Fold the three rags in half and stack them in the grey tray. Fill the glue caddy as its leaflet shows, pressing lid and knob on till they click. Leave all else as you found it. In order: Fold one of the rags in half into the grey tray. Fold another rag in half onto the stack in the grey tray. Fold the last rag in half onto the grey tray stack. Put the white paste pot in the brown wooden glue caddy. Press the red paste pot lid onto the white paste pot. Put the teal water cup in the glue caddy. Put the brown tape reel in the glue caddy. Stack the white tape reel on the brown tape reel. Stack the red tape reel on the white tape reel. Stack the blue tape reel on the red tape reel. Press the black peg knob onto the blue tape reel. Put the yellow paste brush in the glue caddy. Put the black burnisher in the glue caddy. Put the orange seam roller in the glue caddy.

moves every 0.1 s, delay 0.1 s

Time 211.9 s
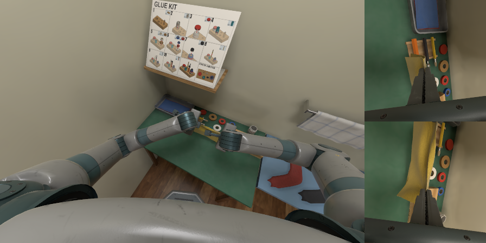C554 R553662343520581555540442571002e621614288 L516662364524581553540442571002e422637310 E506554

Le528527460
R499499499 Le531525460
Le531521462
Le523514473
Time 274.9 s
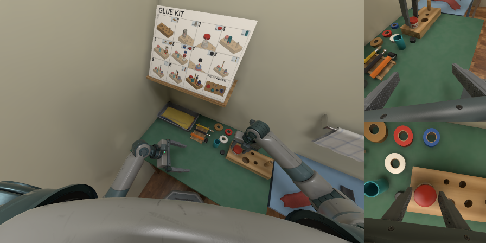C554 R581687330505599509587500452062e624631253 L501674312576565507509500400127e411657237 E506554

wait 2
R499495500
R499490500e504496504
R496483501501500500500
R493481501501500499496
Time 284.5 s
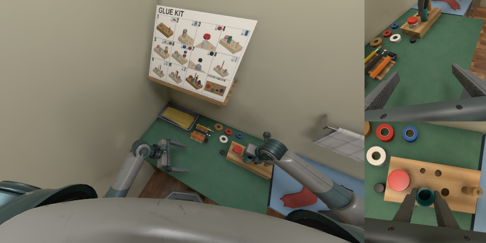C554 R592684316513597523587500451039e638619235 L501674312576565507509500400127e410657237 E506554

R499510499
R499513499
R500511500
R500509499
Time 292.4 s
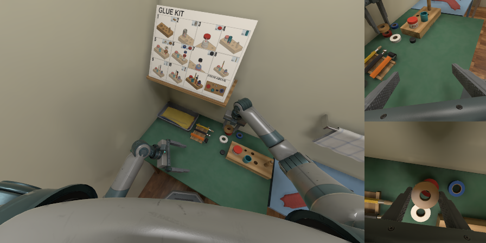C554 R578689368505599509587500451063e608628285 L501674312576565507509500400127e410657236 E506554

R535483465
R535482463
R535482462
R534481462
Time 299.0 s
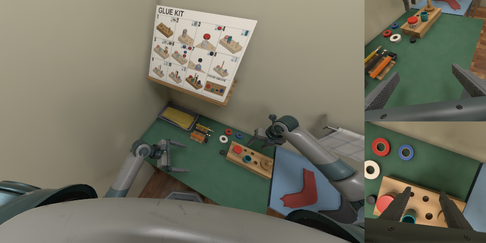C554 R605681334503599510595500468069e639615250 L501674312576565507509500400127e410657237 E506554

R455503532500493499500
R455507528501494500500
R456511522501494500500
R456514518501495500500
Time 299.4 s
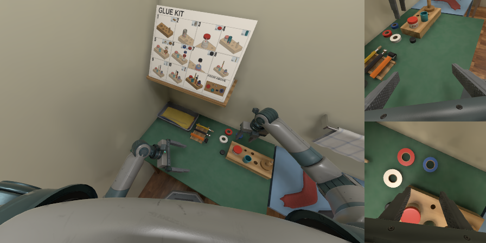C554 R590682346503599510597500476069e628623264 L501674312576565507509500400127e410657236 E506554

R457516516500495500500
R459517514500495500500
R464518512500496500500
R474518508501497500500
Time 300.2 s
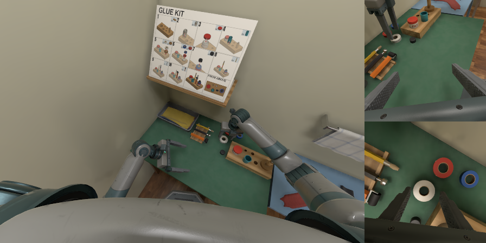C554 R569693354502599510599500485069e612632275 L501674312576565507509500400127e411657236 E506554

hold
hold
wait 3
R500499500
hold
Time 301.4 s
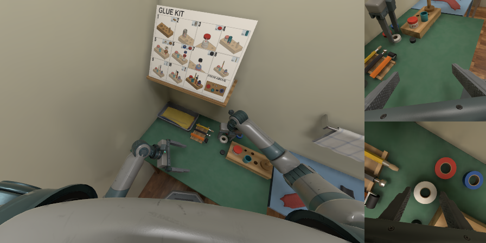C554 R568697355502599511599500485069e611633275 L501674312576565507509500400127e411657236 E506554

R500509500
R501508500
R500506499
hold
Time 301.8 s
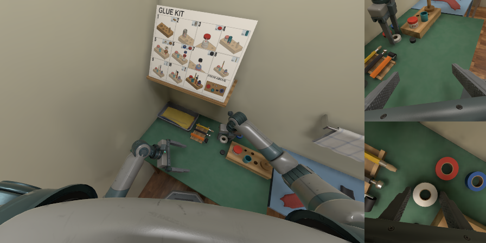C554 R568701355502599511599500485069e610633274 L501674312576565507509500400127e411657236 E506554

hold
R500499499
hold
R500499499500500500496
hold
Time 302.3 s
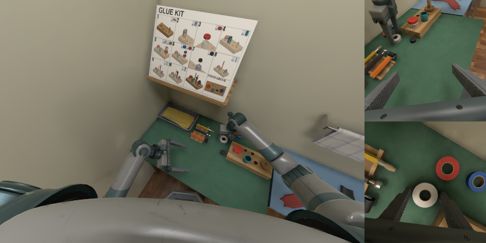C554 R568701355502599511599500485069e610634274 L501674312576565507509500400127e411657236 E506554

R500499499500500500496
hold
R500499500500500500496
hold
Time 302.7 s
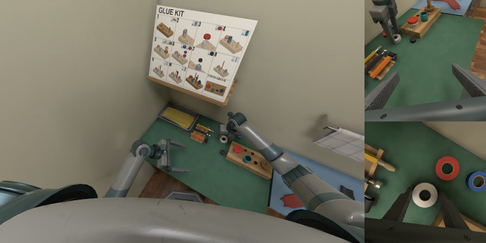C554 R568701355502599511599500485061e610634274 L501674312576565507509500400127e411657236 E506554

R499499500500500500496
R499499499
hold
hold
R500495499
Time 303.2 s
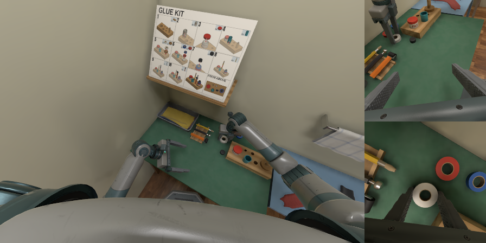C554 R568702355502599511599500485057e610634274 L501674312576565507509500400127e411657236 E506554

R500491500500501500500
R500485500500502500500
R500481500500502500500
R501478500500502500500
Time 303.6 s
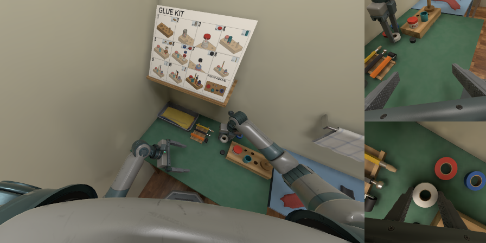C554 R568699355502599511599500483057e610633275 L501674312576565507509500400127e411657236 E506554

R503477500500502500500
R510477497500503500500
R520477494500505500500
R530476490500506500500
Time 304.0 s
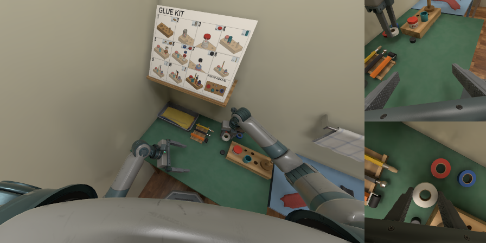C554 R569692355502599511598500481057e612631275 L501674312576565507509500400127e411657236 E506554

R538476486500507500500
R541478481500507500500e531483480
R542479476500508500500
R542481471499508500500
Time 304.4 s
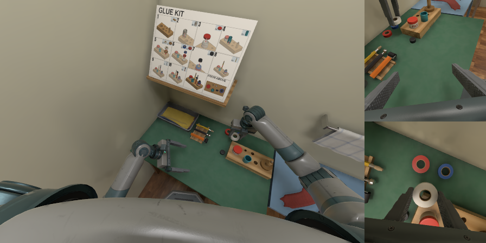C554 R581684351503599511596500473057e621627270 L501674312576565507509500400127e411657236 E506554

R543481468499508500500
R543482466499507500500
R543482466500507500500
R540484465500507500500
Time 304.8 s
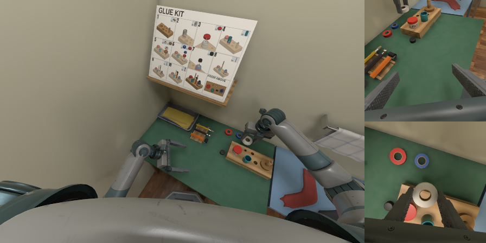C554 R596678341503599510594500465057e632621259 L501675312576565507509500400127e410657236 E506554

R536486465500507499500
R530490463500506499500
R524494462500504499500
R520496462500504500500
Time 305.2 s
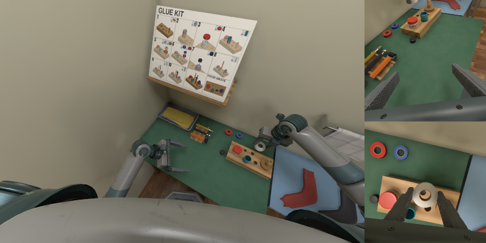C554 R610673327505599510590500457057e642612245 L501675312576565507509500400127e410657236 E506554

R518498462499503500500
R518498463499503500500
R516500465499503500500
R512501472
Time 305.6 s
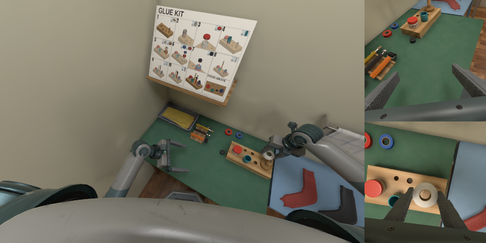C554 R616673316505599509589500453057e649602233 L501675312576565507509500400127e410657237 E506554

R508504479
R505504487
R503504492
hold
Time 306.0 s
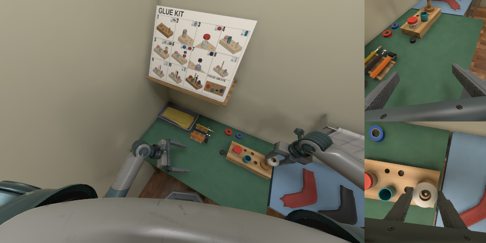C554 R619674308505599509588500452057e652595226 L501675312576565507509500400127e410657237 E506554

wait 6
R498499499
hold
hold
hold
R499502499
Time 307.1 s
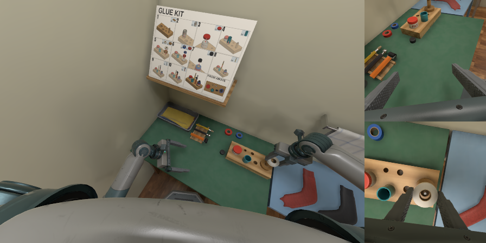C554 R620675307505599509588500452057e652594226 L501675312576565507509500400127e410657237 E506554

R499505499
R499507499
R499507499
R499506499
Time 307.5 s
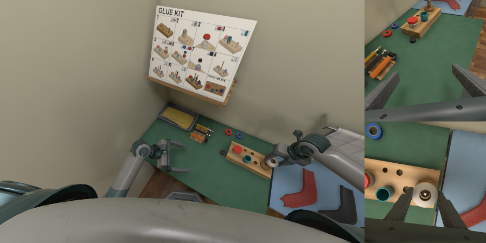C554 R620677307505599509588500452057e652595226 L501675312576565507509500400127e410657237 E506554

R499506499
R500507499
R500508499
R499511499
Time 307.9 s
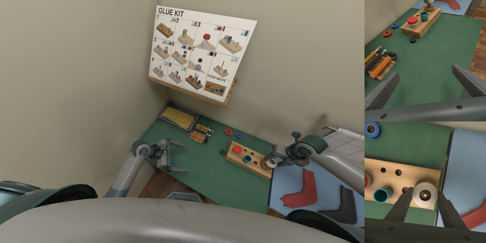C554 R620680307505599509588500452057e651597225 L501675312576565507509500400127e410657237 E506554

R499514499
R499517499
R499517500
R499513500
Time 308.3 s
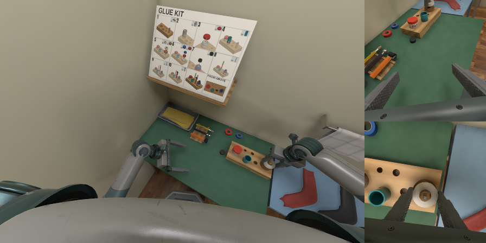C554 R620685307505600509588500452057e650600225 L501675312576565507509500400127e410657237 E506554

R499509500
R499505499
hold
hold
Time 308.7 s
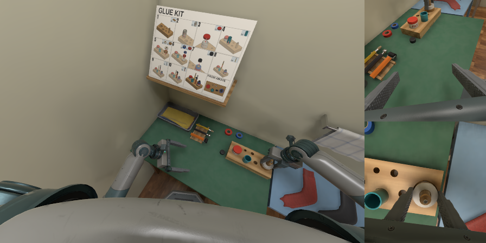C554 R620689307505599509588500452057e648603225 L501675312576565507509500400127e410657237 E506554

R499499499
hold
R499499499500500500510
R499499499500500500509
hold
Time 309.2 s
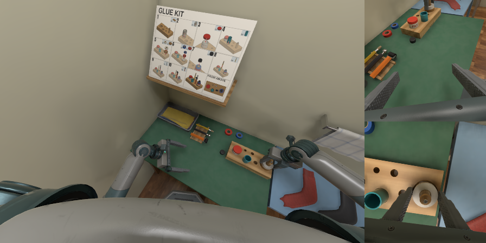C554 R620689307505599509588500452067e648602225 L501675312576565507509500400127e410657237 E506554

hold
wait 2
R500495500
R500491501
R500486504
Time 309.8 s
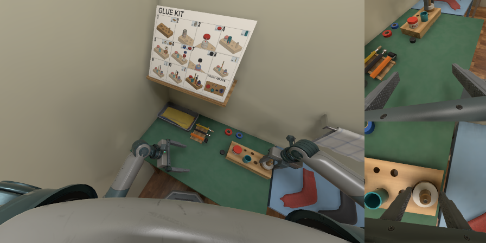C554 R620688307505599509588500452066e648602225 L501675312576565507509500400127e410657237 E506554

R500483508
R500483517
R500485526
R498488534
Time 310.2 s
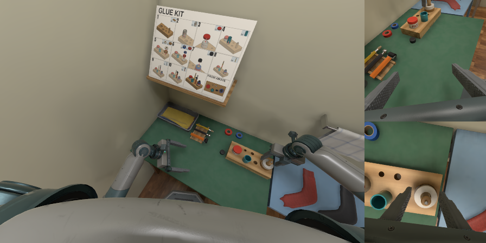C554 R620684310505599509588500452066e649601227 L501675312576565507509500400127e410657237 E506554

R494491537
R486495539
R477500539
R469503540
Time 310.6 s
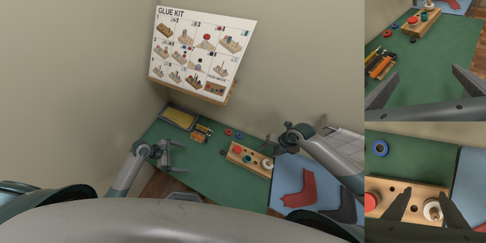C554 R618681324505600509588500452066e645608237 L501675312576565507509500400127e410657237 E506554

R466505540501500499497
R465506540
R465506540
R465506540
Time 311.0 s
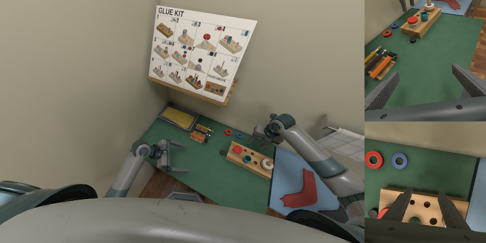C554 R608683336505599509588500452063e636618251 L501675312576565507509500400127e410657236 E506554

R465506539
R467507538
R469508535
R472510530
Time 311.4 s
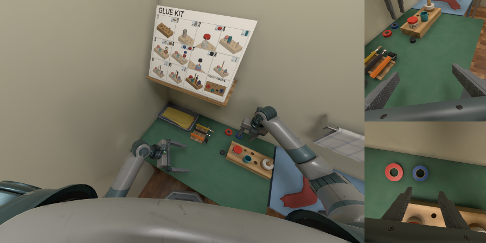C554 R596686351505599509588500452063e625625265 L501675312576565507509500400127e410657236 E506554

R476512526
R478513522
R480514521
R479514521
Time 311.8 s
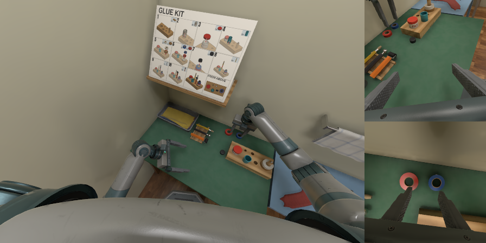C554 R588690361505599509588500452063e617628275 L501675312576565507509500400127e411657236 E506554

R480514521
R483511518
R487509513
R492504508
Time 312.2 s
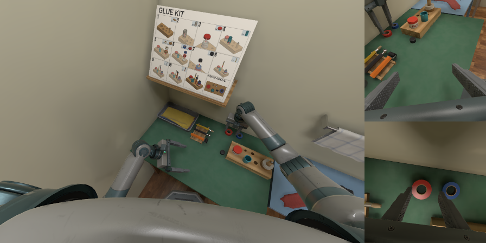C554 R582695367505599509588500452063e609630282 L501675312576565507509500400127e411657236 E506554

hold
hold
hold
R500503499
R500506499
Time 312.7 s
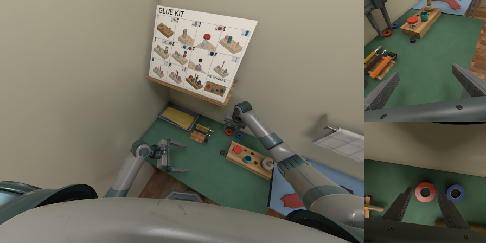C554 R580696369505599509588500452063e607630284 L501675312576565507509500400127e411657236 E506554

R500509499
R500509500
R500509500
R500509500
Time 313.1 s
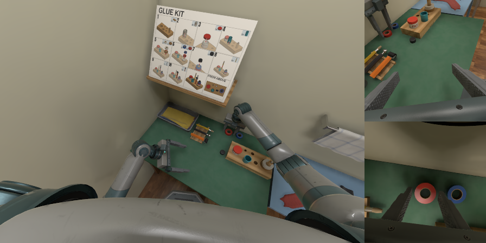C554 R580699369505599509588500452063e606631283 L501675312576565507509500400127e411657236 E506554

hold
hold
hold
hold
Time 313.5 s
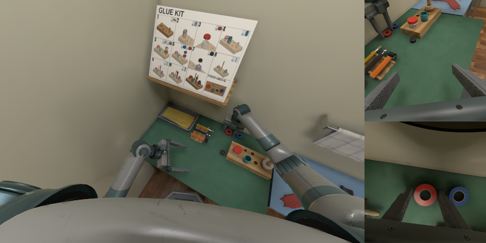C554 R580701369505599509588500452063e605632283 L501675312576565507509500400127e411657236 E506554

hold
R500499500
hold
R500499500
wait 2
R500499499500501500496
hold
R500499499500500500496
hold
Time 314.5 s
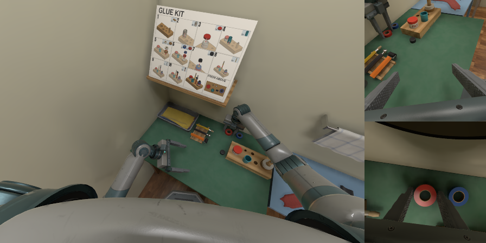C554 R581702370505599509587500451059e605632283 L501675312576565507509500400127e411657236 E506554

R500498499500500500496
hold
R499499500500500500496
R499499500
